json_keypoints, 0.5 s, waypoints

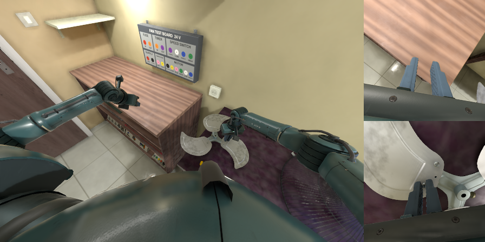R 553 -167 776, 0 0 -100, -26 97 0, 8. L 551 361 960, 61 0 -80, 0 -100 0, 23. Base. Head 11 49. Camera 106 16 1395, 65 13 -75, 20 -98 0
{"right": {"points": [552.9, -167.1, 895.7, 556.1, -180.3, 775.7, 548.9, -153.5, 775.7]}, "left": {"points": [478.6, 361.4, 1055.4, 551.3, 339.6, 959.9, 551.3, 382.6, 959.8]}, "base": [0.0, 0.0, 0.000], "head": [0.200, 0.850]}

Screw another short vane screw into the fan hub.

{"right": {"points": [554.2, -167.0, 891.3, 552.2, -179.1, 771.3, 555.4, -154.3, 771.3]}, "left": {"points": [478.5, 361.4, 1055.4, 551.2, 339.6, 960.0, 551.2, 382.6, 959.9]}, "head": [0.201, 0.847]}
